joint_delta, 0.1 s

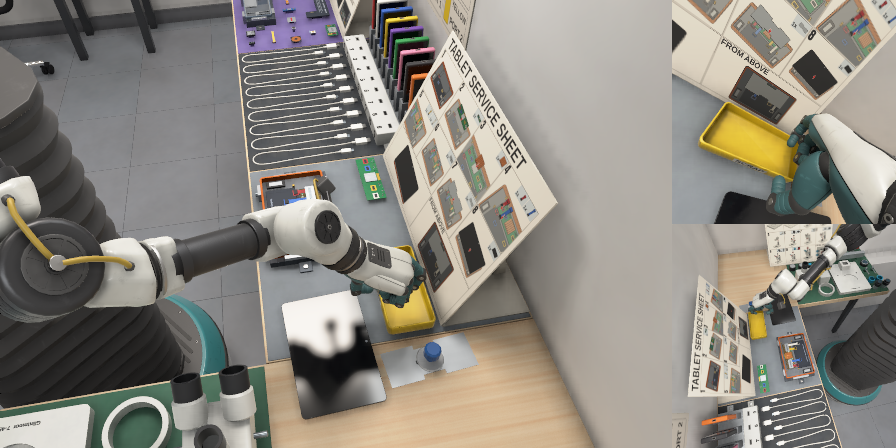R joints -17 46 80 10 -41 63, 334 -603 816, 3 -3 -100, 68 -73 4, 26, tips 17 19 107, 16 77 109, 6 43 74, -10 40 66, -22 39 60. Torso joints 449. Base. Camera -60 -851 1541, 48 43 -77, 65 -76 -2

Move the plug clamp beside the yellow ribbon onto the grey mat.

R507436556424454500487t501511499i501490499m500500500r500500500l500500500
